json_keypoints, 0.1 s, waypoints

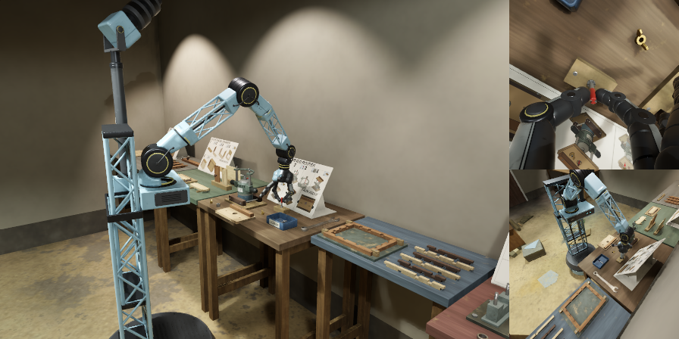R 752 131 919, -6 5 -100, -69 72 8, 4, tips 0 -17 175, 30 113 166, 0 10 177, -30 114 166. Base. Camera -163 -1633 1564, 38 89 -23, 92 -39 -1
{"arm": {"points": [759.1, 124.5, 1038.2, 760.9, 122.0, 917.6, 744.0, 139.4, 919.5], "thumb": [0.0, -17.2, 175.2], "index": [30.3, 113.3, 166.1], "middle": [0.0, 10.5, 177.5], "ring": [-30.3, 113.9, 165.5]}, "base": [0.0, 0.0, 0.000]}

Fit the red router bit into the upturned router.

{"arm": {"points": [757.9, 123.0, 1048.8, 759.2, 123.1, 928.4, 745.5, 137.6, 929.9], "thumb": [0.0, -6.4, 171.3], "index": [30.3, 102.9, 172.8], "middle": [0.0, -5.1, 170.0], "ring": [-30.3, 103.7, 172.3]}}
